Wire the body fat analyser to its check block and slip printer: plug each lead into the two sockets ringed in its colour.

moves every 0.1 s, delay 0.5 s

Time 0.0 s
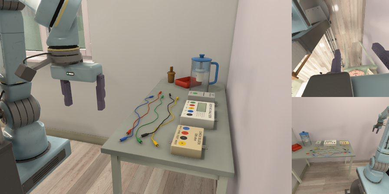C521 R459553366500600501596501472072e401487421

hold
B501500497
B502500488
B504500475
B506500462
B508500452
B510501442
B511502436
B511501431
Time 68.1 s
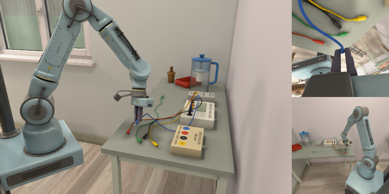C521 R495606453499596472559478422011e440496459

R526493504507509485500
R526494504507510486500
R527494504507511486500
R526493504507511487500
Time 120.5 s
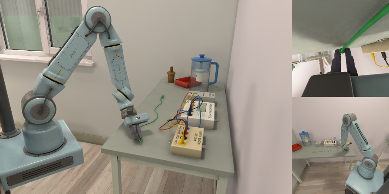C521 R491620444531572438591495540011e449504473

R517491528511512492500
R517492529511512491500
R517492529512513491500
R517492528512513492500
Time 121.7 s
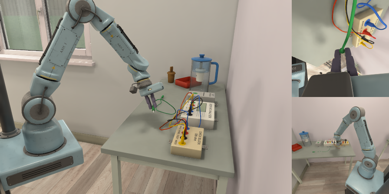C521 R509600474532587462586456473011e441498469

R519493527512513491500
R521495526512512491500
R523498525511512491500
R524500525511512491500
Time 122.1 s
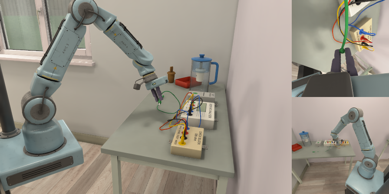C521 R517596487537588471572453449011e442500473

R525500524512513491500
R525500524512512491500
R525500524511512491500
R524500524511512492500
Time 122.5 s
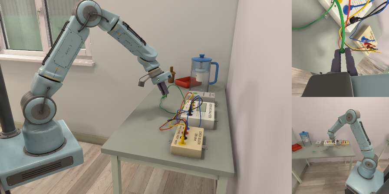C521 R526593499544587479554456429011e445503478

R524500524512513492500
R525500524512512491500
R524501523511512491500e510519516
R524503521511512491500
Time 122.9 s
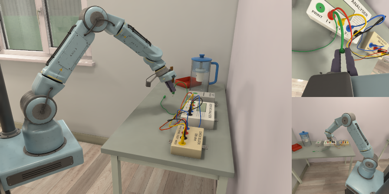C521 R537593510551584484533464413011e450509485

R523509515510511492500
R520516509509510493500
R519522502509510493500
R516523499508508494500
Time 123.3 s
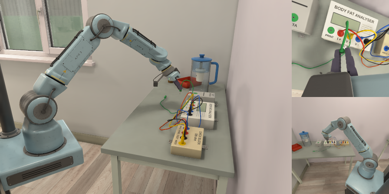C521 R548594521559580488511477403011e454517492

R511517498506506496500
R506511499503504497500
R503505500
R501502500
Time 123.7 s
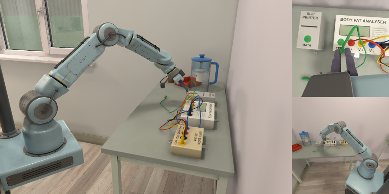C521 R558599527566574489492492401011e458527499

hold
hold
hold
hold
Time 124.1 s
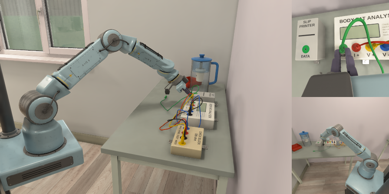C521 R562606526569571489484500401011e460532503

hold
R503501499501500500500
R506502499
R507503499
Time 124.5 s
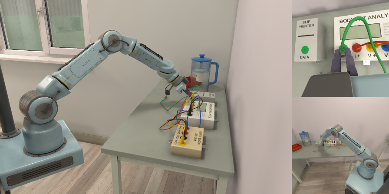C521 R562606526569571488484500401011e460532503

R504503500
R502503499
R501504499
R500505500
R500506500
hold
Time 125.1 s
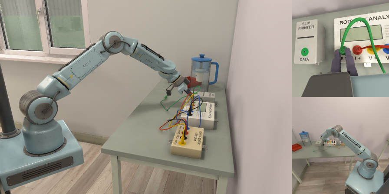C521 R564607526569571489484501401011e462533502

R500502500
R500502500500500501500
hold
hold
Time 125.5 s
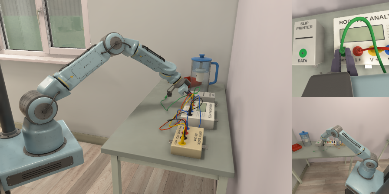C521 R565609526569571489484501401011e462534502

R500508500
R500514500
R500517500
R500519500
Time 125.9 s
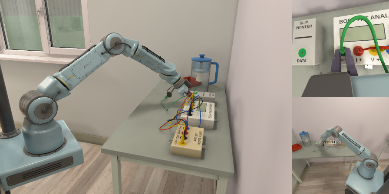C521 R565609526569571489484501401011e463534502

R500521500
R500518500
R500518500
R500517500
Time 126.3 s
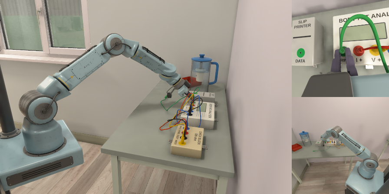C521 R565610526570571489484501401011e462536504

R500510500
R500503500
R500500500
R500498500
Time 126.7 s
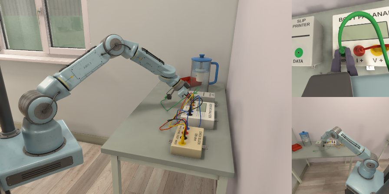C521 R565612525571570489484501401011e462537505

hold
hold
R500499500500500500510
hold
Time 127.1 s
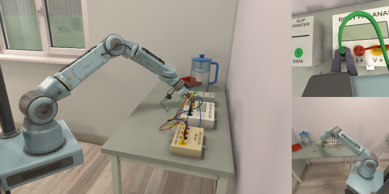C521 R565612526569571489484500401011e463536504

R500500500
R500502501
hold
hold
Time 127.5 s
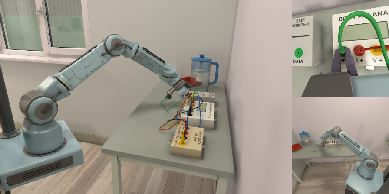C521 R565612526569572489484501401013e463536503

hold
R496496501501500500500
R490490502502501501500
R481481503503503502500
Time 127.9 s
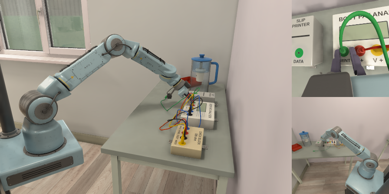C521 R565612526569572489484500401021e463536503

R475475505504504503500
R471472507506505504500
R473475508508507505500
R478482510510508506500
R485491511511509507500
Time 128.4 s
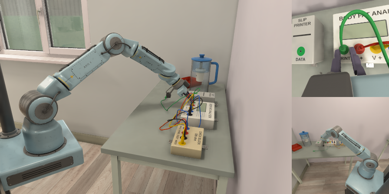C521 R562609526568572490482502402021e460531503

R492499511512511507500
R495503513512511507500
R496504512512511508500
R496504512513511508500
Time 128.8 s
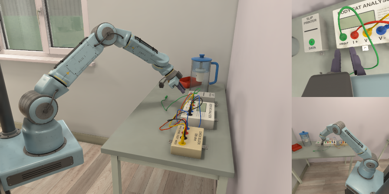C521 R549596530561578492471513405021e452521499

R496503513514511508500
R496503513513511508500
R496504513513511508500e510504493
R496504513513511508500
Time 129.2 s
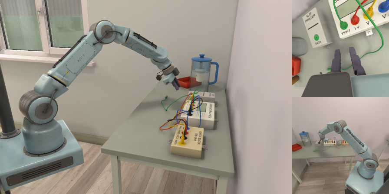C521 R546597535553585496456523413021e455522497

R496503512513511508500
R496502513513511507500
R496503513513511508500
R496503513513511508500
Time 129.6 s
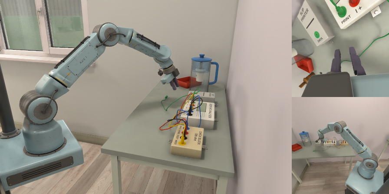C521 R544598541542591506438533428021e459523495

R496503513513511508500
R496503513513511508500
R497502513513511507500
R496502514513511507500
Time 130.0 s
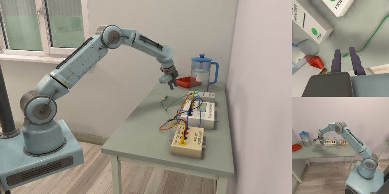C521 R542599546533593517423537448021e462525493

R496502513513511508500
R497502513513511508500
R497502513512511508500
R497503513513511508500
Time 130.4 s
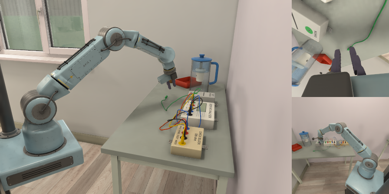C521 R540601552525592530411535469021e464527491

R497504513513511507500
R496507512513511507500
R495513512513511508500
R496518511513511508500
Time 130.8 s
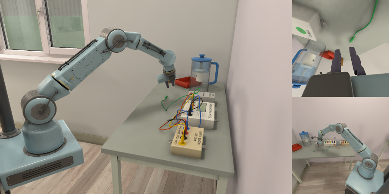C521 R539601558521587544404528492021e467528490

R495520510512510507500
R495521508510508505500
R497515505507506504500
R498509503504503503500
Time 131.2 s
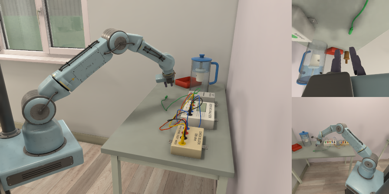C521 R537605564520579558402513516021e469529487

R499504501502501501500
hold
hold
hold
